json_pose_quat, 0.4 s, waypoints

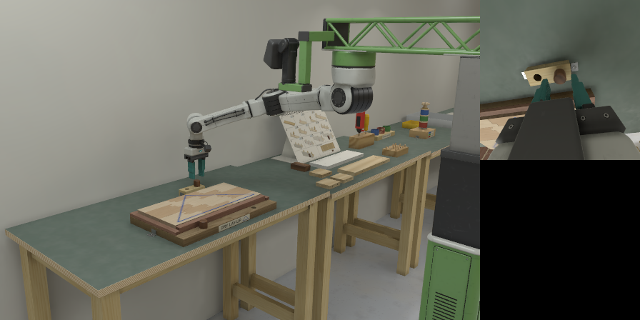R 973 136 79, 0 0 -100, 4 -100 0, 44. Base. Camera -535 1408 677, 68 -69 -26, -71 -70 1
{"arm": {"position": [0.973, 0.136, 0.079], "rotation": [0.002, -1.000, -0.018, 0.000], "gripper": 0.044}, "base": [0.000, 0.000, 0.000]}

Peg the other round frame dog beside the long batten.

{"arm": {"position": [0.971, 0.136, 0.047]}}
